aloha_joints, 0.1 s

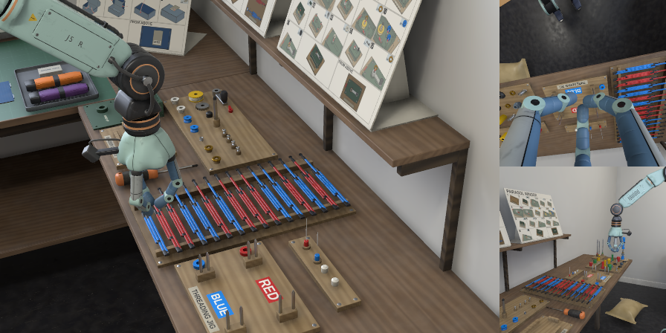R joints 8 21 103 1 48 -39, 471 -73 223, 0 -1 -100, 87 49 0, 8, tips 0 -18 144, 8 5 142, -8 5 142. Torso joints 285. Base. Camera -70 -997 952, 54 65 -53, 76 -65 -4
[0.148, 0.375, 1.789, 0.015, 0.846, -0.674, 0.06, 0.000, -0.018, 0.144, 0.008, 0.005, 0.142, -0.008, 0.005, 0.142, 0.285, 0.000, 0.000, 0.000]

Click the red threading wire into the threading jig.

[0.149, 0.374, 1.790, 0.017, 0.845, -0.678, 0.09, 0.000, -0.022, 0.146, 0.015, 0.009, 0.145, -0.015, 0.009, 0.145, 0.285, 0.000, 0.000, 0.000]
